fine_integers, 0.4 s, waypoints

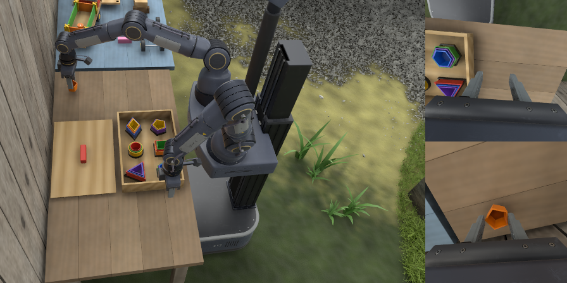R 655 -346 60, 1 0 -100, 17 98 0, 44. L 300 280 132, 0 0 -100, 0 100 0, 50. Base. Camera 482 1043 1439, -23 -58 -79, -97 19 14
65481,-34589,5976,2749,31223,50,4391,30033,28010,13192,-72,-31413,-15,5024,0,0,0

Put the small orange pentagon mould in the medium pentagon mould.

53627,-26343,9435,284,31430,16,4076,30009,28036,13190,-73,-31416,6,5024,-5,-17,0
